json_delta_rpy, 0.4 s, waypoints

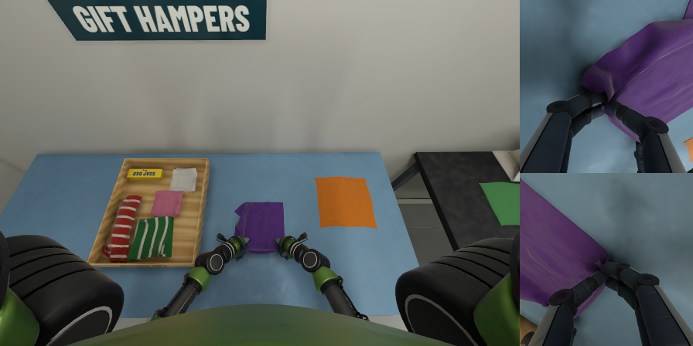R 274 -90 28, 13 20 -97, -72 -65 -24, 0, tips 0 -7 146, 12 5 148, -12 4 147. L 273 69 30, 13 -22 -97, 75 -62 24, 0, tips 0 6 142, 12 -7 144, -12 -8 144. Base. Head 0 60. Camera 96 0 990, 50 0 -87, 0 -100 0

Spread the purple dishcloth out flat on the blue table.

{"right": {"position": {"x": -2.5, "y": -3.0, "z": -2.9}, "rotation": {"roll": -4.1, "pitch": 1.9, "yaw": 3.4}, "grip": 0.10, "thumb": {"thumb_x": 0.0, "thumb_y": -7.3, "thumb_z": -0.4}, "index": {"index_x": 0.0, "index_y": 8.9, "index_z": -0.4}, "middle": {"middle_x": 0.0, "middle_y": 9.3, "middle_z": -0.5}}, "left": {"thumb": {"thumb_x": 0.0, "thumb_y": -4.8, "thumb_z": -2.1}, "index": {"index_x": 0.0, "index_y": 4.7, "index_z": -2.0}, "middle": {"middle_x": 0.0, "middle_y": 4.7, "middle_z": -2.0}}, "base": {"forward": -0.1, "left": -0.1, "turn_left": 0.0}, "head": {"pan": -0.1, "tilt": 0.0}}
